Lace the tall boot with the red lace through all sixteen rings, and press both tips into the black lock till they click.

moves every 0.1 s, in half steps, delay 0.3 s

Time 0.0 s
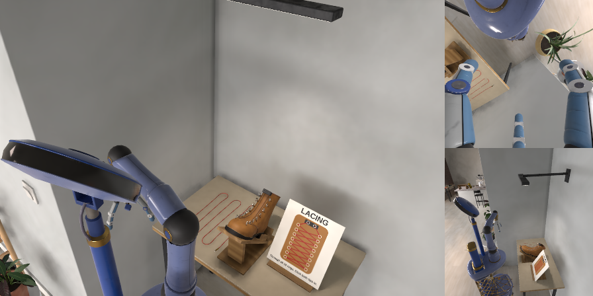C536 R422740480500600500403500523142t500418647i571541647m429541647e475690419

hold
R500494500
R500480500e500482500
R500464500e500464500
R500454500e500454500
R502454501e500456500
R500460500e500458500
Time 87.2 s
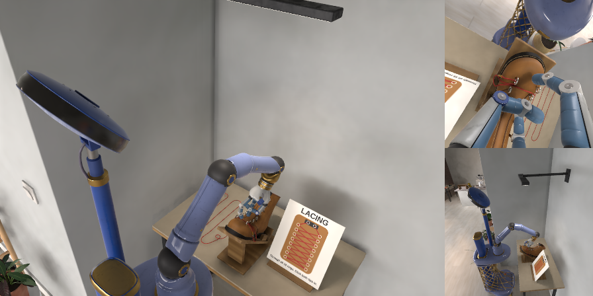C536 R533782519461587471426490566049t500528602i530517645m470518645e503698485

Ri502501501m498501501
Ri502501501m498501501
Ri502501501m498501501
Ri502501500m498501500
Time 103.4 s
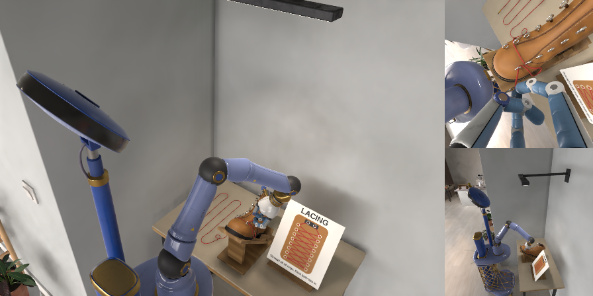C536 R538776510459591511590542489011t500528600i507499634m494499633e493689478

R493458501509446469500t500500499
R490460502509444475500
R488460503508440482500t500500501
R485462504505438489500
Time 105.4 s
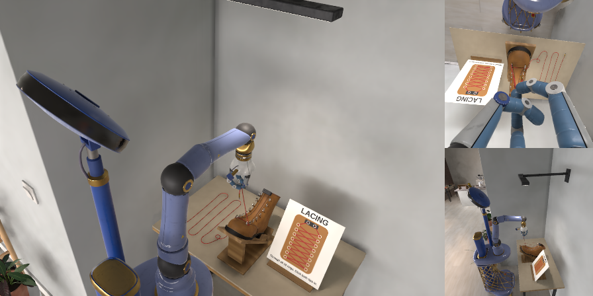C536 R520735515502600502447499585011t500528600i507499634m494499633e468677451

R447402485520478485500e478508431
R447404485522478486500
R448402483522478486500
R452410485520480485500t500500501
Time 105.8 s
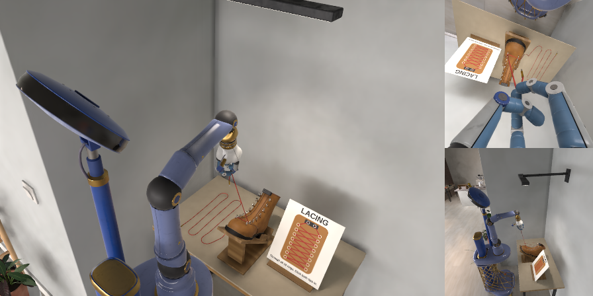C536 R509714513513597518432495574011t500527598i507499634m494499633e461678435

R469444491510488492500
R490480498503496497500t500501502
hold
Rt500500499
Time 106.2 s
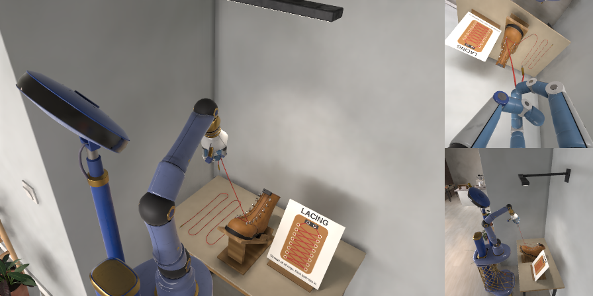C536 R499696510519592533423493563011t500527599i507499634m494499633e458680426

Rt500499499
R488480497506498501500t500499499
R469440491521496498500t500499499
R453410483529494498500
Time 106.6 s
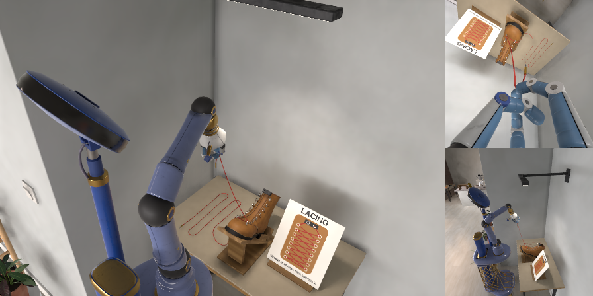C536 R499696510519592534422493563011t500527599i507499634m494499633e458680426

R447402481535494500500
R449404486537496501500t500501501
R449406486537496501500
R448404483537496501500t500501502
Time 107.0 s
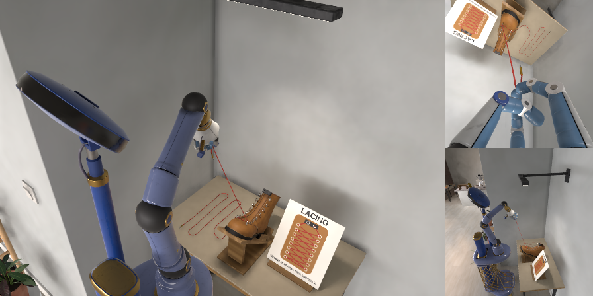C536 R489677507518582554420481557011t500527598i507499634m494499633e457682420

R448402483537496501500
R452408485538494504500t500499499
R454414486544492509500
R460422486551488514500
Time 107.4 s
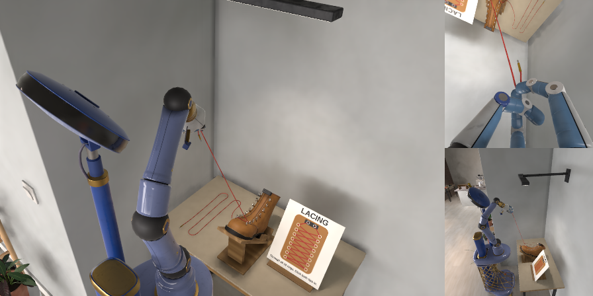C536 R478656504516565574419466548011t500528600i507499634m494499633e455683416

R465430486555484520500t500500499
R466432489559482524500
R466434489559482524500
R466436489559484524500t500500501
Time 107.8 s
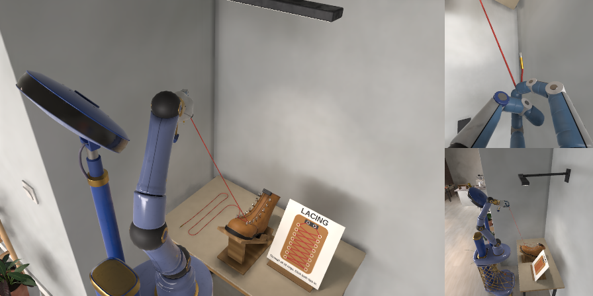C536 R470642502505540591420447528010t500527598i507499634m494499633e455687408

R465436491560484523500t500500502i490499494
R465436491560482523500t500501502
R467436492559482524500
R466436493559482524500t500500498
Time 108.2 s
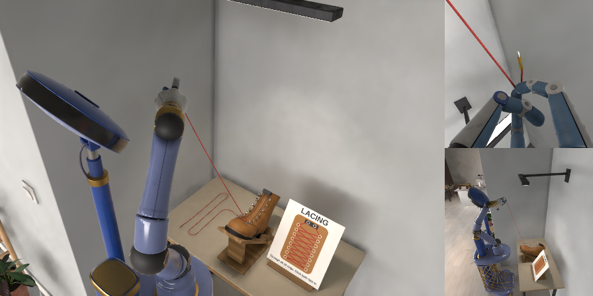C536 R461626500490498599429430491011t500527599i507499634m494499633e458695395

R463436494562484523500t500499498
R461432494550480525500
R458422492530470527500
R451412491515460526500
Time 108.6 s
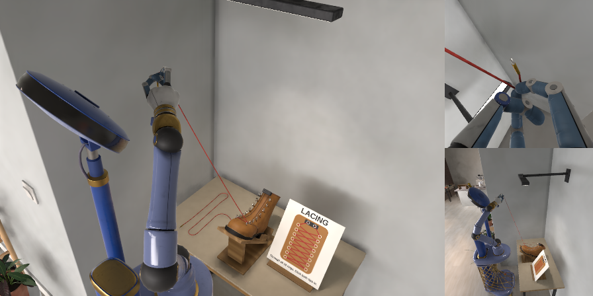C536 R453610498481455587445431452011t500528598i506499634m494499634e468699390

R449406490506456525500
R449404490502454525500t500500501
R448402490502454525500t500501502i490499494
R447402491502452525500t500501502
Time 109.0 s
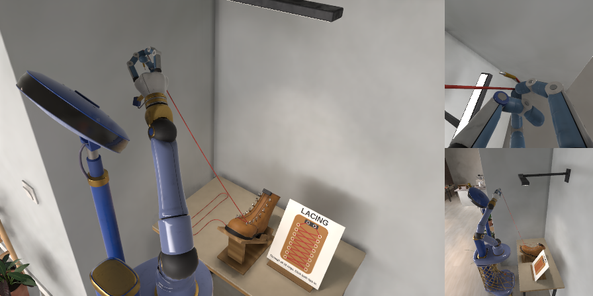C536 R444592495471439574474431433011t500527598i506499634m494499634e476693400

R449406492503454523500
R455418493502460521500t500499498
R465438495502470516500t500499498
R479464497502480510500
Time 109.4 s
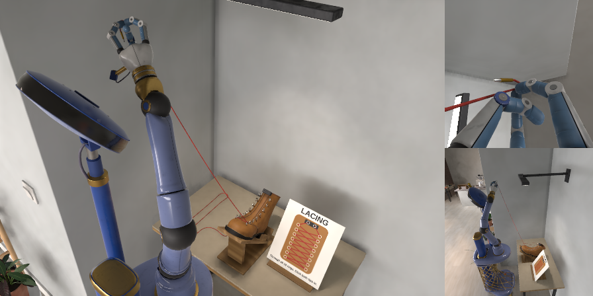C536 R433571492459433562510429430011t500528600i506499634m494499634e473684416

R494484499
hold
hold
Rt500500501
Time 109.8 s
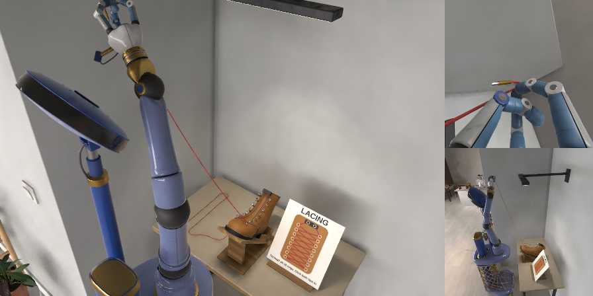C536 R428562491456429555526431433011t500527598i506499634m494499634e469680425

R499498502
Rt500501502
hold
Rt500500498
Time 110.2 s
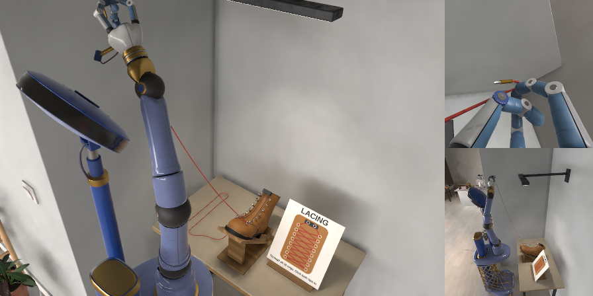C536 R428562491456429555526431433010t500527599i506499634m494499634e469680425

Rt500499498
hold
hold
hold
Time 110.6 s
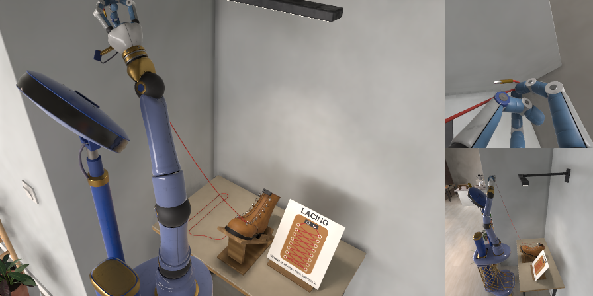C536 R428562491456429555526431433011t500527598i506499634m494499634e469680426

hold
Rt500501501
hold
Rt500501502
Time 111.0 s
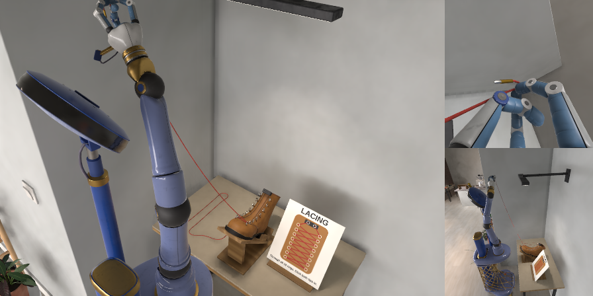C536 R428562491456429555526431433010t500527598i506499634m494499634e469680426

hold
Rt500499499
hold
Rt500499498
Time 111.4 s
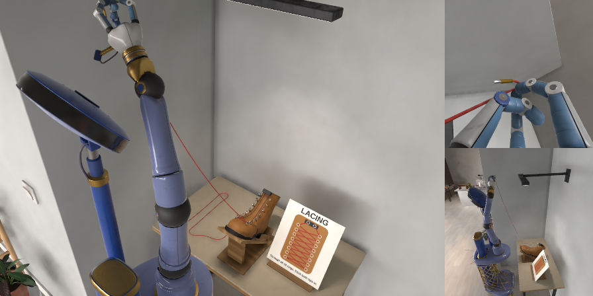C536 R428562491456429555526431433011t500528600i506499634m494499634e469680426

R511500505499504502500
R533502515498514505500
R558504526496524509500
R579504538495532511500t500501501
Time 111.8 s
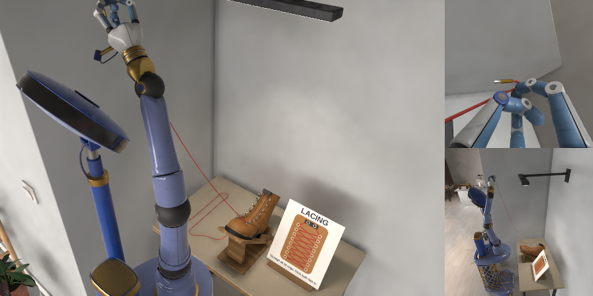C536 R429562491456429556526431432010t500527598i506499634m494499634e469680425

R597506543493540515500t500501502
R604506542493544516500t500501502
R607504531496548514500
R610504514499552508500t500499498
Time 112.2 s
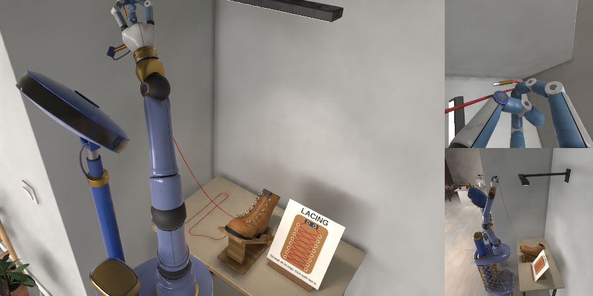C536 R445563499475429565516430430011t500527599i506499634m494499634e465681423

R615502497498556504500t500499498
R613500483499558502500
R609500477499560502500
R608502470499560502500
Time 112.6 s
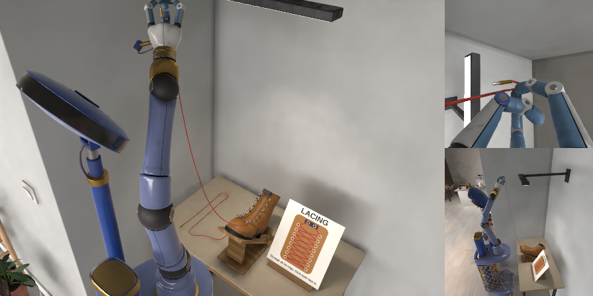C536 R468564502505429570494430429011t500527598i506499634m494499634e456681424

R602502458501560503500
R597500441501560503500t500501501
R587500427499560502500t500501502
R582500421499560502500t500501502
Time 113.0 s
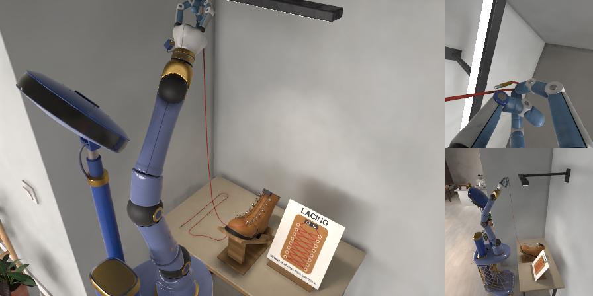C536 R491564496534429562466430438010t500527598i506499634m494499634e449681428

R577500416502560501500
R571500411502562501500t500499498
R559502404502562501500t500499498i490499493
R543502394502560501500
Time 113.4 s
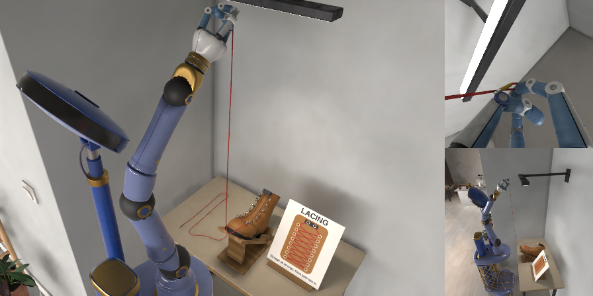C536 R511564477558429539441430461011t500528600i506499634m494499634e443681434

R531502391502560501500
R529506392502562501500
R536524411498554510500
R548554443496534529500t500500501e494502537
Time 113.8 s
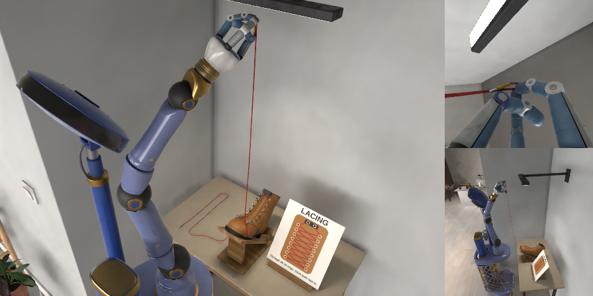C536 R519564458569429515430430485010t500527598i506499634m494499633e440681443

R557576471496514544500t500501502e495502522
R558586493494504548500t500501502e499500513
R561590506493502550500e506498507
R561592510493500550500t500499498e515496505
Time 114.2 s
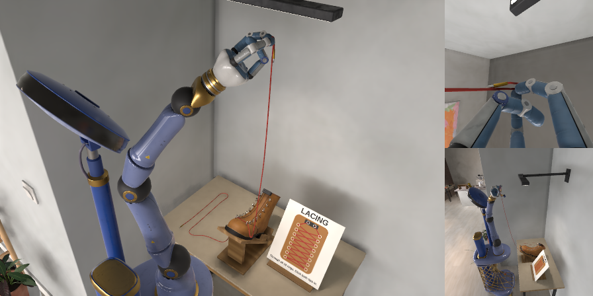C536 R529574444581442498442419505010t500527599i506499634m494498633e439681450

R560594514493498550500t500499498
R554594517490496551500
R549594522485494548500
R544594529482490545500
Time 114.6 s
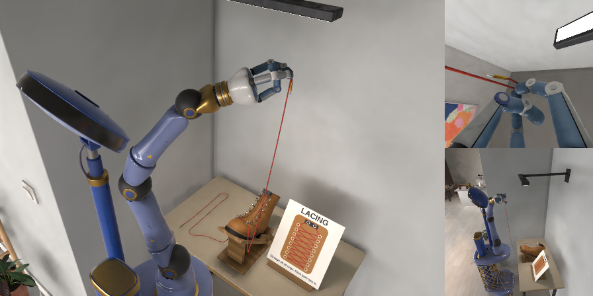C536 R542595446596473500473404510010t500527598i506499634m494498633e440681451

R540598533479488546500
R537596534478486545500t500501501
R538598537478486545500t500501502
R538598537478486545500
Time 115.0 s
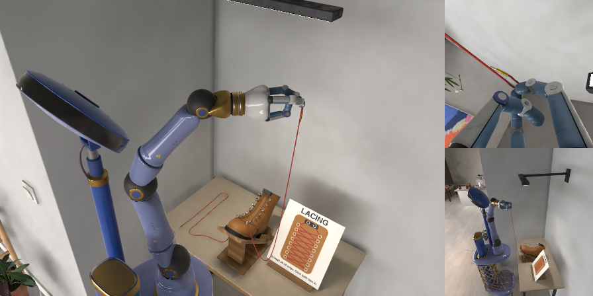C536 R552616452600506507505402522010t500527598i506499634m494498633e445679449

R536598536478484543500
R534600537477482542500t500499498
R525582531480484535500t500499498
R512542517
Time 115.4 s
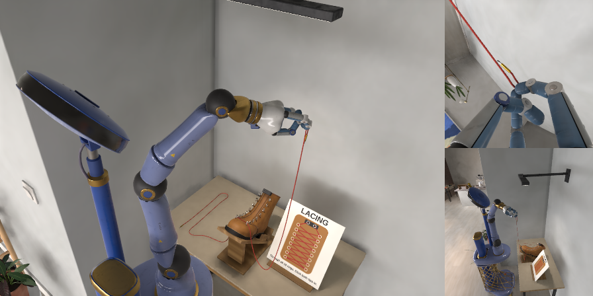C536 R560638460591538513531413539011t500528600i506499634m494498633e453678448

hold
R498498499
hold
Rt500501501
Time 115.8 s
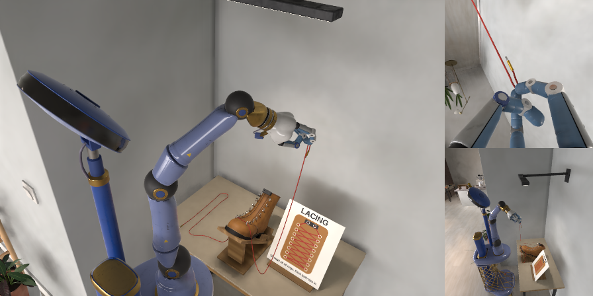C536 R563649464583553515540422549010t500527598i506499634m494498633e458677448

Rt500501502
R503518508493492506500
R513558525482480516500
R520590538473470525500t500499498
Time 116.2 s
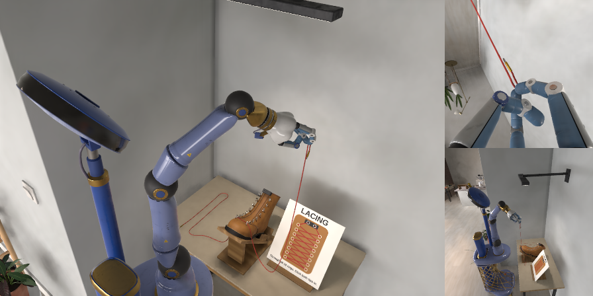C536 R563649464583553515540422549011t500528599i506499634m494498633e459677448

R521602542472464529500t500499498
R519602541472464529500
R518602543472464529500
R517602545472464529500
